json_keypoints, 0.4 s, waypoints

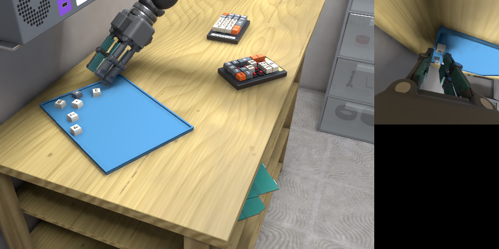R 949 -462 45, 46 62 -64, -80 59 0, 25. Camera 555 317 539, 19 -77 -61, -97 -25 1
{"arm": {"points": [894.7, -535.4, 122.2, 967.5, -474.9, 45.1, 931.3, -448.2, 45.0]}}

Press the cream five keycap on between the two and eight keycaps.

{"arm": {"points": [894.6, -536.0, 119.3, 967.7, -475.8, 42.3, 931.6, -448.9, 42.2]}}
